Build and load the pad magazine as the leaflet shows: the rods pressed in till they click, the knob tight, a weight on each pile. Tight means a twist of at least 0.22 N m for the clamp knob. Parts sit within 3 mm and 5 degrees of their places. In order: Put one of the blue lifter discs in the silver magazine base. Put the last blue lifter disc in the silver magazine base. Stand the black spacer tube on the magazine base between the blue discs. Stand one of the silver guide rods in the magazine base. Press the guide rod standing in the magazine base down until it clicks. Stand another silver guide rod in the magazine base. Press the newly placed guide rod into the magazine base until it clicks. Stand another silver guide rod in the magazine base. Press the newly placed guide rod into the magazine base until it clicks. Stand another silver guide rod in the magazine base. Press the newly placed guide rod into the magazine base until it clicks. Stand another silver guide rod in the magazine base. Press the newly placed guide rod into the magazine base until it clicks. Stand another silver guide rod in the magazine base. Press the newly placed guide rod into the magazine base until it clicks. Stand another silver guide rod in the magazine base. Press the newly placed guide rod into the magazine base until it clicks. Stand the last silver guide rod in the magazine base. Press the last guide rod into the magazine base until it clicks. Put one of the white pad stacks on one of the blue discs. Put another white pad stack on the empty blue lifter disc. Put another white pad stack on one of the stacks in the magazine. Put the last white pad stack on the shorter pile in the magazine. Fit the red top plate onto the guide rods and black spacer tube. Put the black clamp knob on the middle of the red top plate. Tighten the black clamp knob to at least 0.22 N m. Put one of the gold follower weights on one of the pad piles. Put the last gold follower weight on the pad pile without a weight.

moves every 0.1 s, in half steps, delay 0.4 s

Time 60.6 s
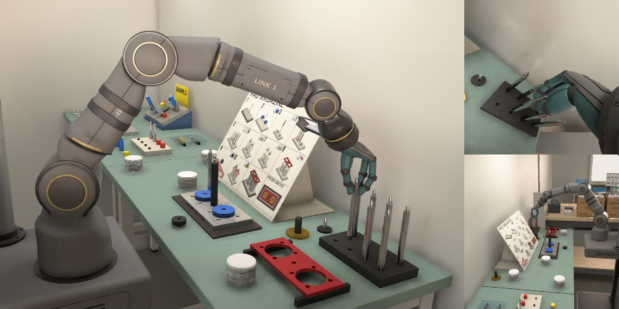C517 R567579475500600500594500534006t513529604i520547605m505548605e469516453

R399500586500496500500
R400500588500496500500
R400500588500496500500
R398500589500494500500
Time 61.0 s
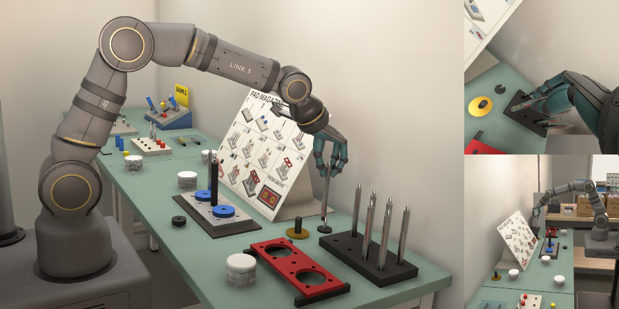C517 R553575487501600500593499537006t513529604i520547605m505548605e458511454

R400500588
R400500588502494499500
R400500588
R399498586501494502500
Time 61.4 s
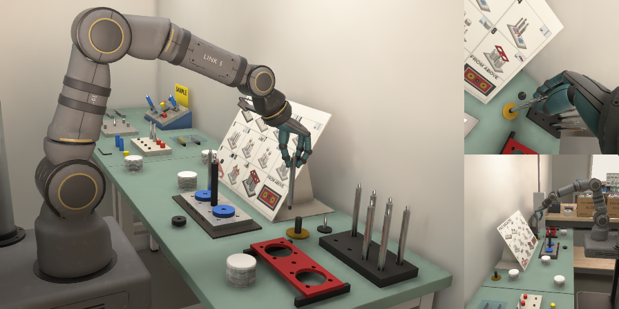C517 R537576502501600500592499539006t513529604i520547605m505548605e448507454

R399498586501496502500
R400500588500496500500
R403502586500496500500
R410508581500494500500
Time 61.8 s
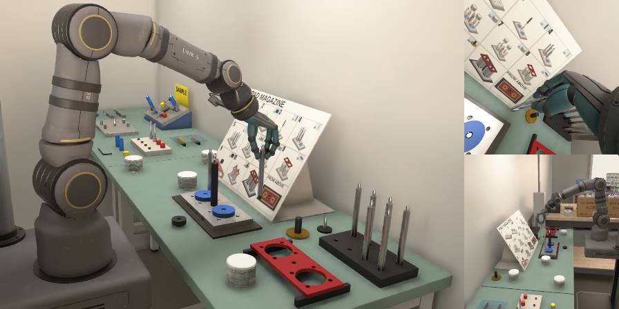C517 R520576516502600501591498541006t513529604i520547605m505548605e441506453

R430520560
R455532538503496501500
R477530517
R492518507
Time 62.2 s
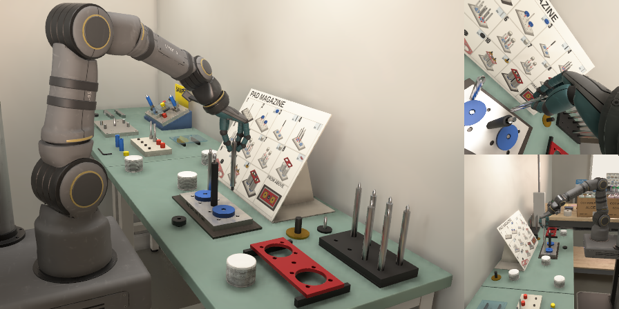C517 R504576531502600501590498544006t513529604i520547605m505548605e439506454

hold
hold
hold
hold
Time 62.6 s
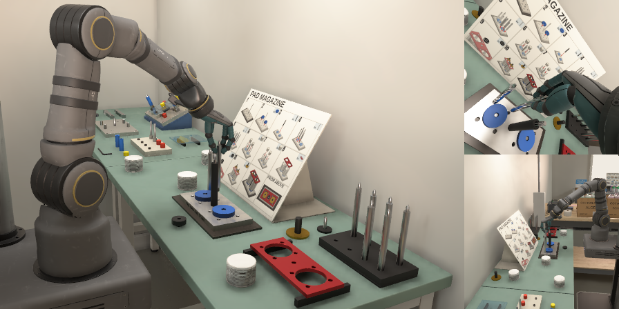C517 R496580537502600501589498545006t513529604i520547605m505548605e440506457

hold
R503498496
hold
hold
